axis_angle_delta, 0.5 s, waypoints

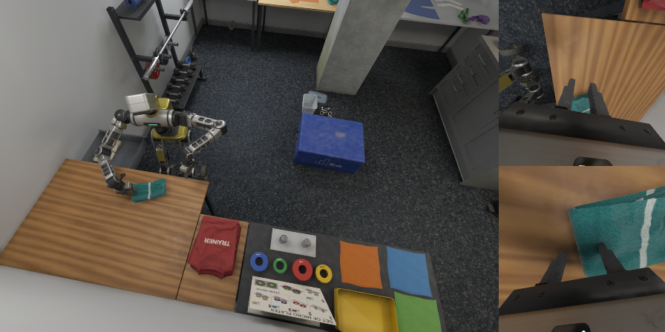R 515 -164 854, -4 14 -99, -27 95 14, 61. L 435 271 1011, 26 -16 -95, 91 -30 30, 26. Base. Camera 1093 687 2361, -49 1 -87, -3 100 2

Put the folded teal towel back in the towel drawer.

right position: -0.1 0.1 -0.8
base: 0.0 0.0 0.0
